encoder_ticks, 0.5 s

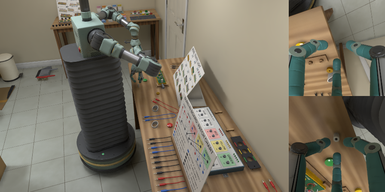R joints 60 39 -91 135 -157 112 130, 305 -145 63, 0 0 -100, -32 95 0, 30, tips 0 -23 146, 20 11 147, -19 11 146. L joints 85 49 -111 106 -123 80 126, 457 272 76, 0 0 -100, 2 100 0, 41, tips 0 29 146, 25 -14 146, -25 -14 146. Torso joints 433. Base. Camera -227 -1591 1016, 30 75 -58, 92 -40 -4
2732,2497,1008,3584,257,3323,3528,30,0,-23,146,20,11,147,-19,11,146,3018,2609,788,3255,644,2958,3479,41,0,29,146,25,-14,146,-25,-14,146,433,0,0,2048

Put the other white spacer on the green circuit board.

2704,2497,991,3561,224,3299,3525,30,0,-23,146,20,11,147,-20,12,146,3018,2609,788,3256,644,2958,3479,41,0,28,146,25,-14,146,-25,-15,146,433,0,0,2048
